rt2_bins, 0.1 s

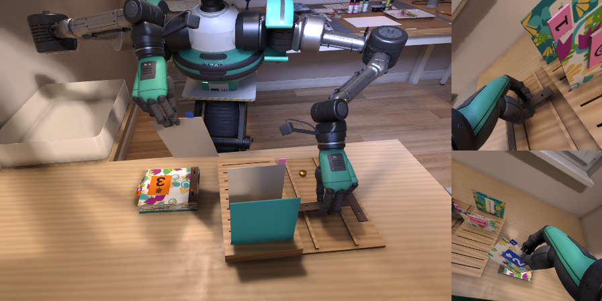R 484 -35 234, -14 18 -97, 99 1 -15, 0, tips 15 41 124, 23 54 125, 6 53 126, -10 41 56, -22 42 51. L 539 322 42, 1 0 -100, -98 -21 -1, 17, tips 15 -31 124, 24 -64 125, 7 -63 125, -10 -42 56, -22 -42 51. Base. Camera 990 154 570, -76 -11 -64, -12 99 -3

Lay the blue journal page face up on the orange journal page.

0 132 123 127 134 139 120 255 128 128 128 128 128 128 128 128 128 128 128 128 128 128 128 128 129 144 128 129 124 248 128 128 128 128 128 128 128 128 128 128 128 128 128 128 128 128 128 128
